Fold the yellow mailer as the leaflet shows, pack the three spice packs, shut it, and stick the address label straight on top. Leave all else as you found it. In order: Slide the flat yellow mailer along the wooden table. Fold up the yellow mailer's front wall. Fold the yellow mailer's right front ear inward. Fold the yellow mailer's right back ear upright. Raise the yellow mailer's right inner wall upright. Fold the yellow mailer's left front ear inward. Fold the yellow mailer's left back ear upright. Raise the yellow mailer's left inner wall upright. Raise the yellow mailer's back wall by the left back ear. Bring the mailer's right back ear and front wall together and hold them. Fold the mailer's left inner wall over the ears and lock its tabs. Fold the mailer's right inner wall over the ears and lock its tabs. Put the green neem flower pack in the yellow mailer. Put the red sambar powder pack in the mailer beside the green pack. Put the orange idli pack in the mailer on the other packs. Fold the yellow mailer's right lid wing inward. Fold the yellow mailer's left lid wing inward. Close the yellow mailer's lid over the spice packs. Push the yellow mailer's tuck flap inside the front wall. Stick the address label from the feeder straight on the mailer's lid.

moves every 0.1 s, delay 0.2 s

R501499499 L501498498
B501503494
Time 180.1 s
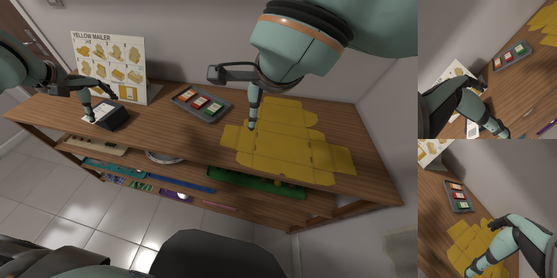C552 R523555311500600500521500598080t513490603i518589604m503590605e591501271 L424568331500600500479500402081t513510603i518411604m503411605e370550259 E513544

B502510480
L499499500 B505519462
B507525450
R496499501 B507527445
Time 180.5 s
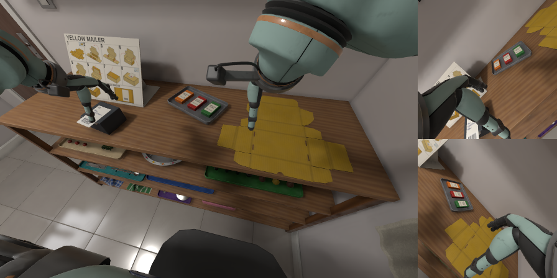C552 R523555312500600500521500598080t513490603i518589604m503590605e590502273 L423568331500600500479500402081t513510603i518411604m503411605e369551257 E513545

B507526448
B506521459
B503512476
hold
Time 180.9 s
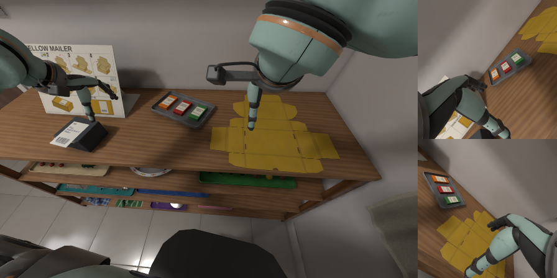C552 R523555311500600500521500598080t513490603i518589604m503590605e592501272 L424568331500600500479500402081t513510603i518411604m503411605e372550256 E513544

hold
hold
hold
hold
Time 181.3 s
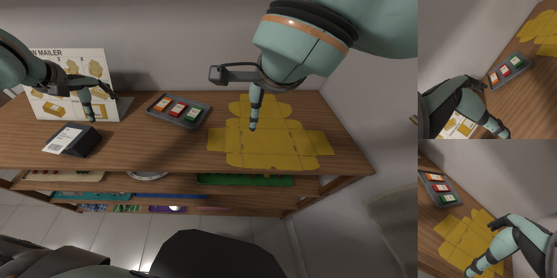C552 R523555311500600500521500598080t513490603i518589604m503590605e591501271 L424568331500600500479500402081t513510603i518411604m503411605e370550259 E513544

hold
hold
hold
hold
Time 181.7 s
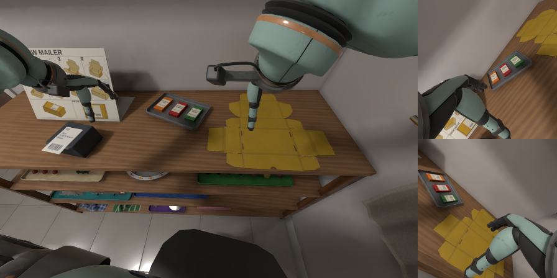C552 R523555311500600500521500598080t513490603i518589604m503590605e591501271 L423568331500600500479500402081t513510603i518411604m503411605e371551258 E513544

R501492498e497490496 L500492498e499484495
R499483498e495476490 L499483498e498466490
R499477497501500500500e495470488 L500476497501500500500e499459491
R501475497e496471489 L501475497e500461493
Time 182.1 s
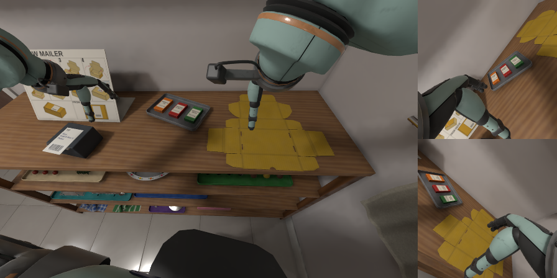C552 R523554312500600500521500598080t513490603i518589604m503590605e591501271 L423567332500600500479500402081t513510603i518411604m503411605e370549258 E513545

R502478498e496474491 L501477498e501463495
R502484501e496478495 L502484500e501468496
R502493502499500500500e496486498 L502492501499500500500e501479498
Re498495500 Le500492499
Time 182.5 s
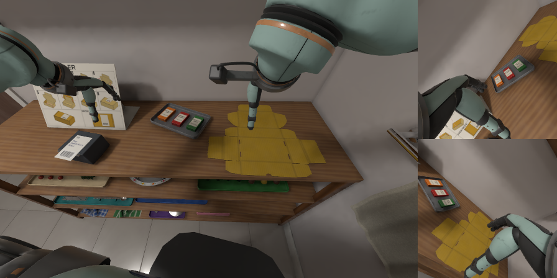C550 R524555316500600501521499598080t513490603i518589604m503590605e590499271 L425568337500600501479501402081t513510603i518411604m503411605e371543260 E513544

L500500500
hold
hold
hold
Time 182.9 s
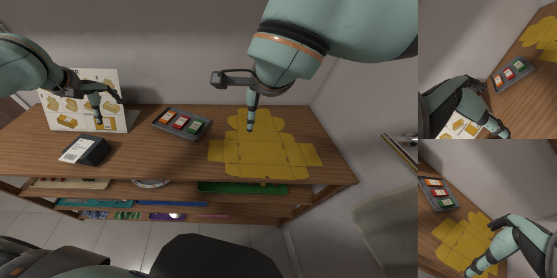C549 R525557318500600499521501598080t513490603i518589604m503590605e589498271 L425570338500600499479499402081t513510603i518411604m503411605e372540261 E513544

E488499
E462498
E432496
E413495
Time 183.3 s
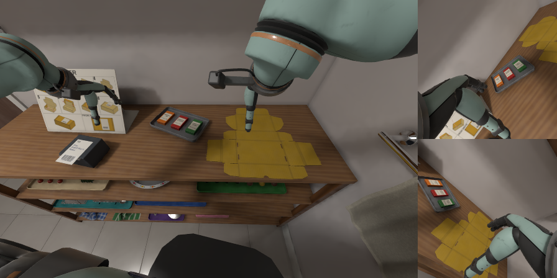C549 R522557318500600500518500598080t513490603i518589604m503590605e588498273 L422570336500600500482500402081t513510603i518411604m503411605e371540257 E511544

E415496
E439497
hold
hold
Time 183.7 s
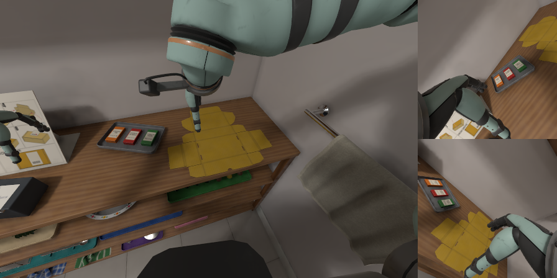C548 R490557320500600500484500599080t513490603i518589604m503590605e568498299 L390571302500600500516500401081t513510603i518411604m503411605e368540211 E491543

hold
hold
L502498499
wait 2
R501499498499500501500
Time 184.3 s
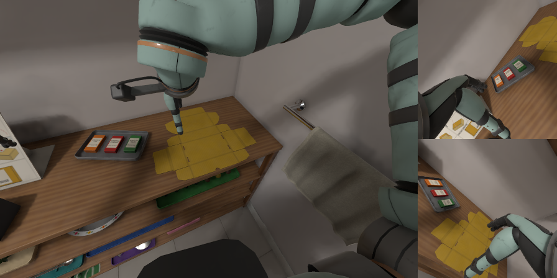C548 R483557318500600500477500597080t513490603i518589604m503590605e562498304 L385571294500600500523500403081t513510603i518411604m503411605e370541201 E487543

R499501495497500502500
R496505491493501504500e499504503
R493508486488501507500e500506504
R490510480483502510500e501510507
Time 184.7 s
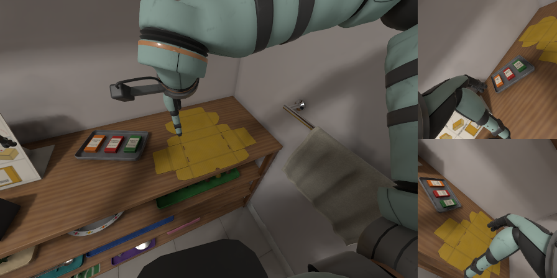C548 R482558317498600496477504597080t513490603i518589604m503590605e562499305 L385571294500600500523500403081t513510603i518411604m503411605e370541201 E487543

R487510474478504512500e501514510
R484509469473506514500e502516511
R480504465468508517500e503519512
R478497462463511519500e503525514
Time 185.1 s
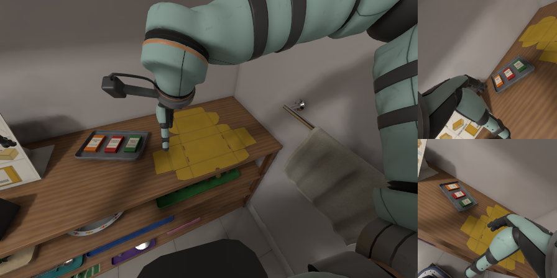C548 R476563306483593468479528594080t513490603i518589604m503590605e562503307 L385571294500600500523500403081t513510603i518411604m503411605e370541201 E487543

R476489462458514519500e505526514
R475478466452517520500e506530514
R475467474447521520500e510533514
R477457487441525519500e509537513
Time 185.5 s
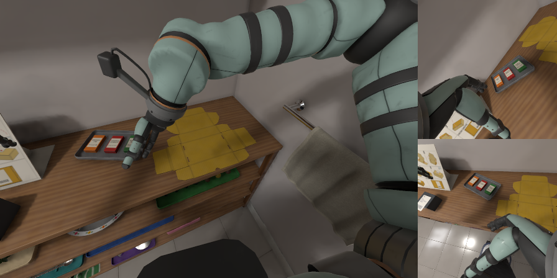C548 R464560289452553430481571568080t513490603i518589604m503590605e564512313 L385571294500600500523500403081t513510603i518411604m503411605e370541201 E487543

R479451503436528517500e510537511
R484451523433530514500e511541510
R491456544430531512500e512543508
R499467563426532511500e513546506
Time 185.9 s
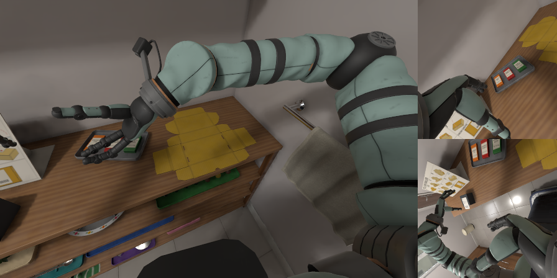C548 R452538287420474446472596495080t513490603i518589604m503590605e567525318 L385571294500600500523500403081t513510603i518411604m503411605e370541201 E487543

R507482579424533510500
R517498589424534511500e511545500
R528514591425535511500e510545498
R538531584429535510500e508543496
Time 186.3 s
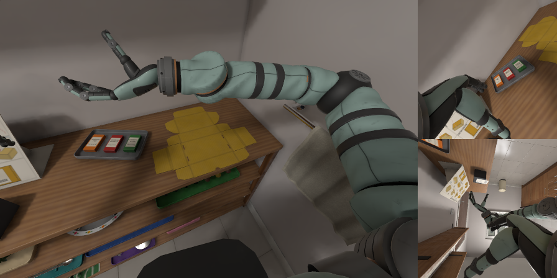C548 R452525320422451539440542431080t513490603i518589604m503590605e573542320 L385570293500600500523500403081t513510603i518411604m503411605e370541201 E487543

R544542571435534509500e506540495
R548548557440533507500e504536493
R551553541444531505500e503534492
R551554525449528503500e503531492
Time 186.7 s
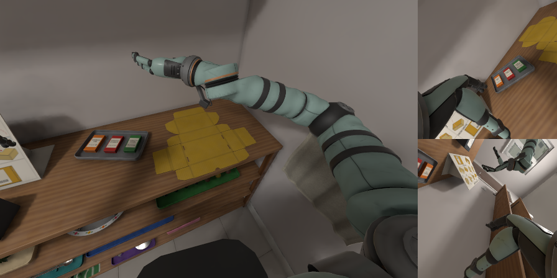C548 R469543357461519590410471467080t513490603i518589604m503590605e577559318 L385570293500600500523500403081t513510603i518411604m503411605e370541201 E487543

R550554512453526501500e503528492
R548550502458523499500e503525491
R545544494462519498500e503522491
R541538489466516497500e502520491
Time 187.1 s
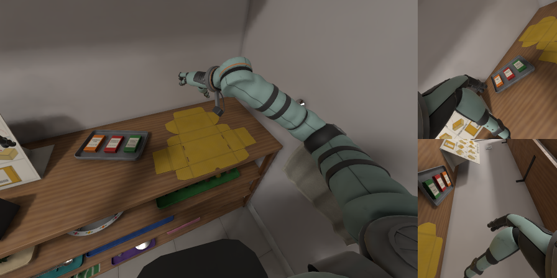C548 R492569366492579561411467531080t513490603i518589604m503590605e579573315 L385570293500600500523500403081t513510603i518411604m503411605e370541201 E487543

R537532486471514496500e502517491
R533526485475511496500e502514492
R529521486479508496500e502513493
R525517488484506497500e501511494
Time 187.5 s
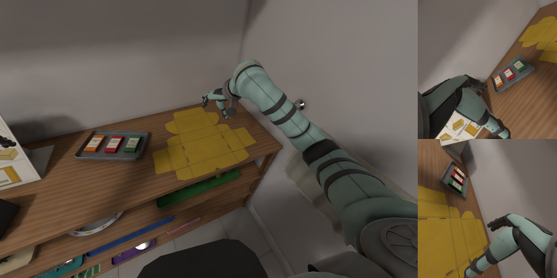C548 R509586360505598518420493560080t513490603i518589604m503590605e581582310 L385571294500600500523500403081t513510603i518411604m503411605e370541201 E487543

R520512490488505497500e501508495
R515508492491504498500e500505497
R510505495494502498500e500503498
R505501497497501499500e499501500
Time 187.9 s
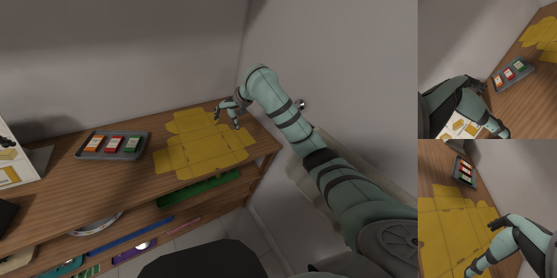C548 R519594354509599495426510566080t513490603i518589604m503590605e582588307 L385570293500600500523500403081t513510603i518411604m503411605e370541201 E487543

hold
hold
hold
hold
hold
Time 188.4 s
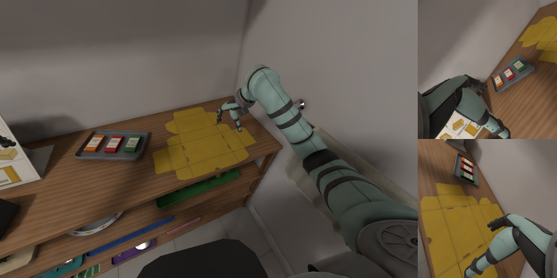C548 R521595353510599491427514567080t513490603i518589604m503590605e583589306 L385570293500600500523500403081t513510603i518411604m503411605e370541201 E487543

R502497499
hold
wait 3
Le498509504
Le496520507
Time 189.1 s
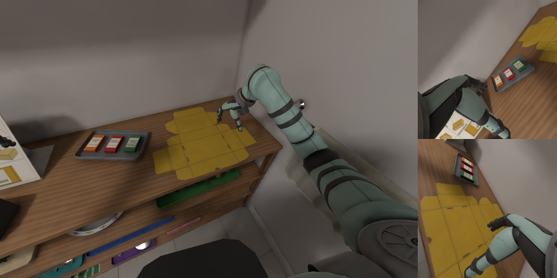C548 R521594353510599491427514567080t513490603i518589604m503590605e583588306 L385570293500600500523500403081t513510603i518411604m503411605e370541201 E487543

Le496524508
Le497520507
hold
hold
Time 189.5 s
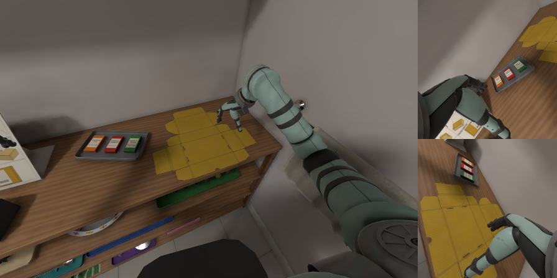C548 R521595353510599491427514567080t513490603i518589604m503590605e583588306 L385571294500600500523500403081t513510603i518411604m503411605e368548203 E487543

hold
R508505508 L519510514499502500500e499485515
R514511518 L535523529498504500500e497488535
R516514524e498505498 L540527535498505500500e498514550
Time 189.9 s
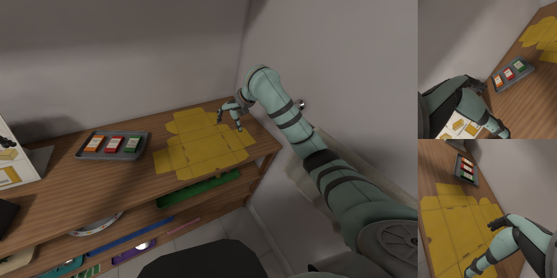C548 R521595354510599491427514567080t513490603i518589604m503590605e583588307 L386571295501600500523499403081t513510603i518411604m503411605e368551204 E487543

R517514525e495504498 L543528538498505499500
R516514523 L544528538499506499500
R516513521 L544528536499506500500
R516512521 L544528535499506500500
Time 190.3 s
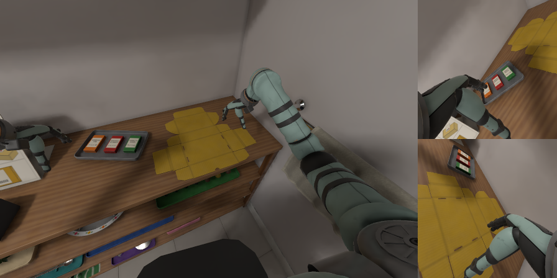C548 R528601364510599490427514567080t513490603i518589604m503590605e581591305 L403584310501600495516495401081t513510603i518411604m503410605e367554224 E487543

R516513522 L544528535499506500500
R516513523 L544529536498505500500e532531548
R516513523 L544529537498505500500
R516513523 L544529536499505499500
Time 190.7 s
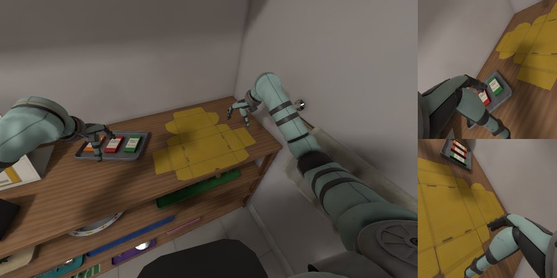C548 R535608375510599490427514567080t513490603i518589604m503590605e579591306 L421597327500600491507491401081t513510603i518411604m503410605e376568248 E487543

R516513523 L543529535499505499500
R515512522 L543529536499505500500
R514511521 L541527534499505500500
R509507513 L526517521500504500500
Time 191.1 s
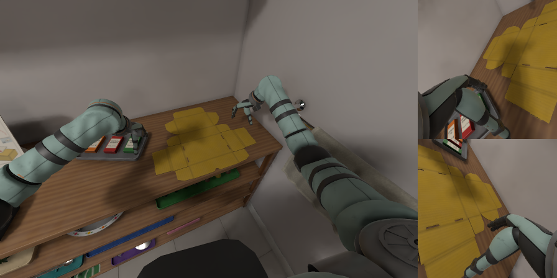C548 R542615385510599490427514567080t513490603i518589604m503590605e576588308 L440611343500599487500487401081t513510603i518411604m503410605e392578266 E487543

R503501503 L509506506
hold
L499498497
hold
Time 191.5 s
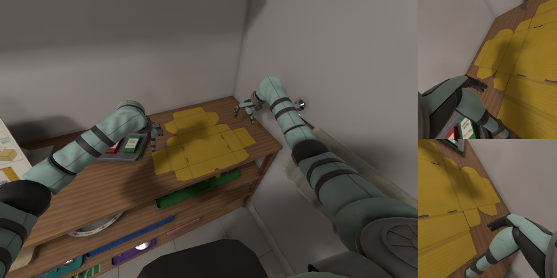C548 R545618390510599490427514567080t513490603i518589604m503590605e574584310 L449618350499599486495486401081t513510603i518411604m503410605e404581274 E487543

hold
R499499500
R499498500 L500497499
hold
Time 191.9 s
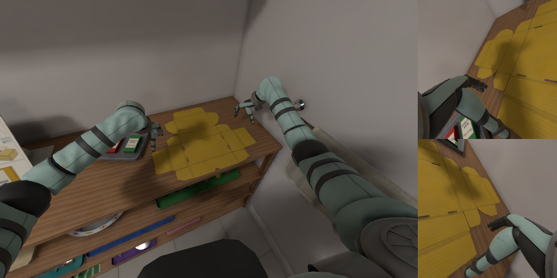C548 R545618390510599491427514567080t513490603i518589604m503590605e574585311 L449617351499599486495486401081t513510603i518411604m503410605e404581274 E487543

hold
R499498498
hold
R500505498 L499506499
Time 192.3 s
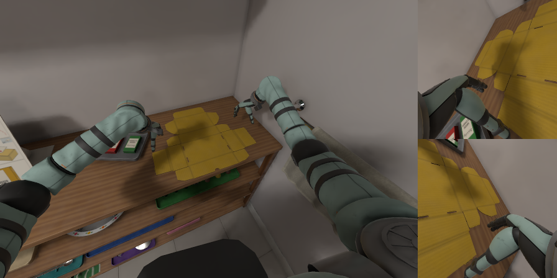C548 R544618391510599491427514567080t513490603i518589604m503590605e574584311 L449617351499599487495487401081t513510603i518411604m503410605e404581274 E487543

R500519497 L499520498
R500529497 L499531497
R500532497 L499535497
R499528496 L499530497500499500500
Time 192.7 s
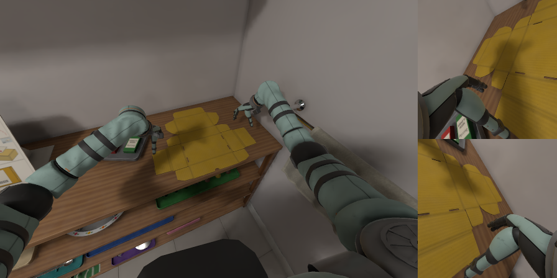C548 R544624390510599490427514567080t513490603i518589604m503590605e573586310 L449623350499599486495486401081t513510603i518411604m503410605e404583273 E487543

R499519496 L500520497
R498510493 L502510495500500500500
R495503488 L503503491
R493500483 L500501486
